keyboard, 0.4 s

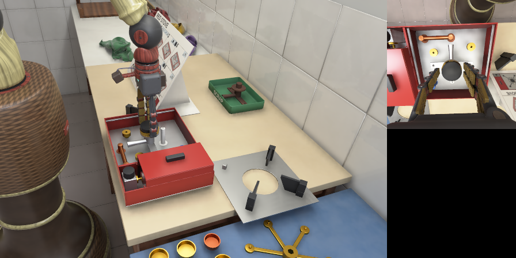R -104 536 761, 0 100 0, -37 0 93, 67. Base. Camera 632, 3 58 81, 100 -5 0

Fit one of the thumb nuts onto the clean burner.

> a29 r26 w13 q30 x31
